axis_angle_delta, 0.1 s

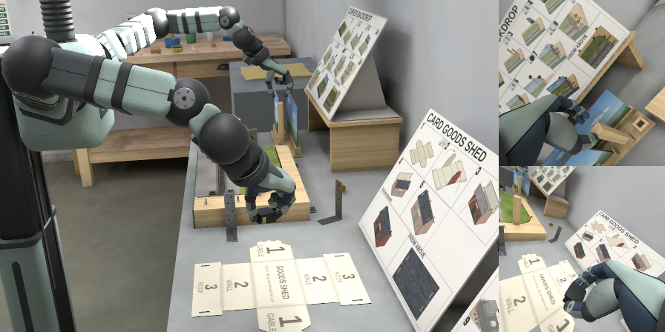R 463 -460 190, -13 28 -95, 91 42 0, 26, tips 13 17 105, 19 55 105, 5 55 105, -9 37 47. L 577 393 184, 2 0 -100, -100 -1 -2, 26, tips 13 -20 104, 20 -58 105, 5 -59 105, -8 -34 56. Base. Camera 406 -1306 590, 4 94 -35, 100 -6 -5

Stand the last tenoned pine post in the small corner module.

right position: 0.0 0.0 0.0; gripper: 1.1; thumb: 0.1 0.9 -0.1; index: -0.1 -0.5 -0.1; middle: 0.0 -0.4 -0.1; ring: 0.0 0.0 0.0
left position: -0.1 0.0 -2.1; rotation: 0.22 0.56 0.80 0.7; gripper: 2.6; thumb: 0.0 0.0 0.0; index: 0.0 0.0 0.0; middle: 0.0 0.0 0.0; ring: 0.0 0.0 0.0
base: 0.0 0.0 0.0
